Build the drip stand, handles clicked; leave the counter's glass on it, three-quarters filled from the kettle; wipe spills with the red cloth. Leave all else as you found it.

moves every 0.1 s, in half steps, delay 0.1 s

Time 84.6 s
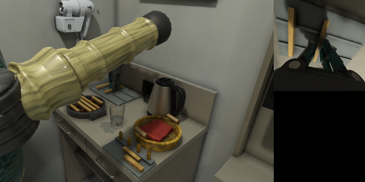C524 R472621527500600500569500427016e516521424

R500500500500500500484
hold
hold
hold
R498496501
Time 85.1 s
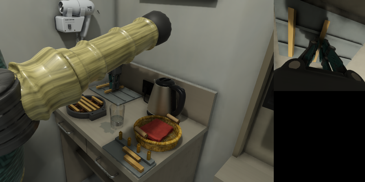C524 R472621527500600500569500427012e516521424

R498488501
R499476498
R498462497
R494456492500504500500
R484470477500518500500
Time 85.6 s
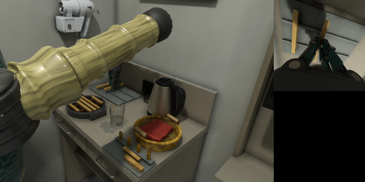C524 R471613527500600500568500427012e516517423

R473486458500532500500
R459496436498546501500
R448496420498558501500e501446477
R444500410499564498500
R440500408499568498500
